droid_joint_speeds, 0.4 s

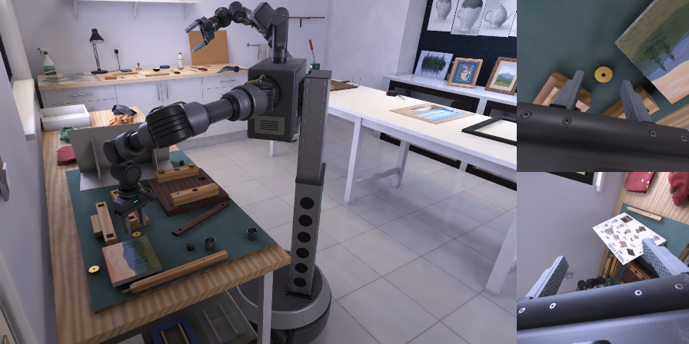R joints 147 61 -113 108 -44 24 -1, 550 -283 591, 60 62 -50, -1 -63 -78, 110. L joints 92 69 -120 93 -62 -1 99, 430 548 55, 0 0 -100, 26 97 0, 54. Torso joints 793. Base. Camera -204 1394 736, 21 -88 -43, -97 -24 1

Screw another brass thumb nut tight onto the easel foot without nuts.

[0.00, 0.00, 0.00, 0.00, 0.00, 0.00, 0.00, 0.00, -0.11, -0.02, 0.00, -0.07, 0.13, 0.00, -0.03, 0.51, 0.000, 0.000, 0.000, 0.000]
